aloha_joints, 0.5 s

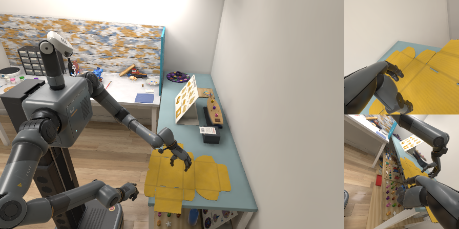R joints 12 81 -62 129 52 -17 -5, 380 -178 882, 5 11 -99, 47 87 12, 2, tips 39 69 104, 31 121 116, 6 53 115, -13 53 116. L joints 31 14 -40 82 11 -64 36, 637 31 917, -2 -1 -100, -98 22 1, 67, tips 17 -5 123, 27 -89 125, 6 -89 125, -16 -89 121. Torso joints 774. Base. Camera 576 -792 1838, -1 83 -56, 100 5 7
[0.540, 0.249, -0.696, 1.424, 0.195, -1.122, 0.625, 0.70, 0.017, -0.005, 0.123, 0.027, -0.089, 0.125, 0.006, -0.089, 0.125, -0.016, -0.089, 0.121, 0.217, 1.407, -1.074, 2.245, 0.911, -0.292, -0.095, 0.02, 0.039, 0.069, 0.104, 0.031, 0.121, 0.116, 0.006, 0.053, 0.115, -0.013, 0.053, 0.116, 0.774, 0.000, 0.000, 0.000]

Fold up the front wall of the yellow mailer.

[0.564, 0.220, -0.723, 1.258, 0.209, -0.964, 0.584, 0.70, 0.017, -0.005, 0.123, 0.027, -0.089, 0.124, 0.006, -0.088, 0.125, -0.016, -0.090, 0.121, 0.066, 1.173, -1.026, 2.050, 0.723, -0.205, -0.076, 0.00, 0.039, 0.070, 0.103, 0.032, 0.132, 0.108, 0.006, 0.034, 0.096, -0.011, 0.031, 0.098, 0.775, 0.000, 0.000, 0.000]
